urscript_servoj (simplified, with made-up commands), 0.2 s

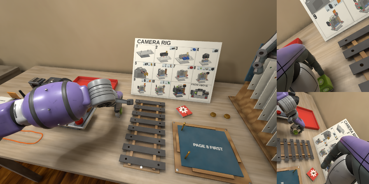R joints 154 83 -83 120 114 -85 4, 388 -272 320, 0 0 -100, 76 64 0, 22, tips 15 21 124, 15 72 125, 6 43 74, -10 40 66. L joints 98 39 -80 111 37 -79 71, 549 89 23, 0 0 -100, -100 2 0, 26, tips 15 -18 124, 15 -75 125, 7 -44 74, -10 -40 66. Torso joints 369. Base. Head 0 40. Camera 189 0 438, 77 0 -64, 0 -100 0
right: servoj([2.6891, 1.4469, -1.4410, 2.0881, 1.9853, -1.4885, 0.0678])
right: rq_move(197)
right: set_thumb([0.015, 0.021, 0.124])
right: set_index([0.015, 0.072, 0.125])
right: set_middle([0.006, 0.043, 0.074])
right: set_ring([-0.010, 0.040, 0.066])
left: servoj([1.7080, 0.6824, -1.3880, 1.9351, 0.6479, -1.3782, 1.2444])
left: rq_move(185)
left: set_thumb([0.015, -0.018, 0.124])
left: set_index([0.015, -0.075, 0.125])
left: set_middle([0.007, -0.044, 0.074])
left: set_ring([-0.010, -0.040, 0.066])
set_torso([0.369])
set_base([0.000, 0.000, 0.0000])
set_head([0.0001, 0.6979])

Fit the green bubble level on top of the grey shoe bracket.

right: set_index([0.016, 0.073, 0.125])
left: rq_move(202)
left: set_thumb([0.015, -0.023, 0.124])
left: set_index([0.015, -0.071, 0.125])
set_base([0.000, 0.000, -0.0004])
